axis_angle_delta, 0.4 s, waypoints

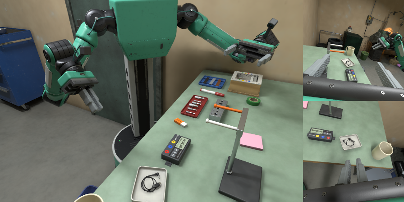R 603 -321 212, 63 36 -68, 72 -59 36, 13. L 607 194 303, 41 -91 -7, -91 -41 10, 110. Camera 1112 -306 512, -82 26 -51, 32 95 -3

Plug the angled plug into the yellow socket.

right position: 6.7 6.5 -7.5; rotation: -0.77 0.51 0.39 28.8
left position: 0.0 0.1 0.0; rotation: -0.46 -0.81 -0.37 0.1
